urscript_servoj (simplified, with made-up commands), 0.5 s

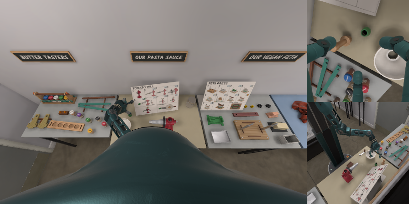R joints -40 13 75 -53 -55 -112, 510 215 185, 33 -6 -94, -93 15 -34, 80, tips 0 -48 152, 42 24 152, -42 24 152. Torso joints 833. Base. Camera 98 -2 990, 50 -1 -86, -2 -100 0
servoj([-0.6944, 0.2335, 1.3026, -0.9319, -0.9517, -1.9488])
rq_move(117)
set_thumb([0.000, -0.048, 0.152])
set_index([0.042, 0.024, 0.152])
set_middle([-0.042, 0.024, 0.152])
set_torso([0.833])
set_base([0.000, 0.000, 0.0000])

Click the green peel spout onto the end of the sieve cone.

servoj([-0.6981, 0.2351, 1.2998, -0.9350, -0.9541, -1.9450])
rq_move(116)
set_thumb([0.000, -0.049, 0.152])
set_base([0.001, 0.000, -0.0214])
